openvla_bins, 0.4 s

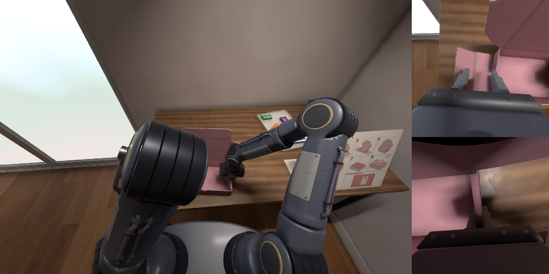R 119 215 765, 0 65 76, 100 3 -3, 9. L -179 147 688, 3 16 99, 100 3 -3, 52. Base. Head 0 49. Camera 742, 0 -65 -76

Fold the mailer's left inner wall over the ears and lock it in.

128 128 128 128 128 128 16 69 122 132 82 125 129 119 128 128 128 128 128
